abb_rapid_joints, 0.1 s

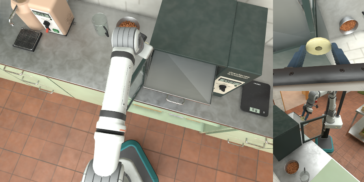R joints 38 13 75 -11 68 25, 503 -390 1373, 22 -39 -90, 87 49 1, 59. Torso joints 572. Camera 203 -190 2023, 23 -14 -96, -49 -87 1
MoveAbsJ [37.7,13.3,74.8,-10.6,67.6,25.2], vmax, fine, tool0;
g_MoveTo 58.7;
Set_torso [571.9];

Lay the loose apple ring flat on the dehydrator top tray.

MoveAbsJ [44.7,11.6,78.4,-6.2,64.2,14.7], vmax, fine, tool0;
g_MoveTo 54.5;
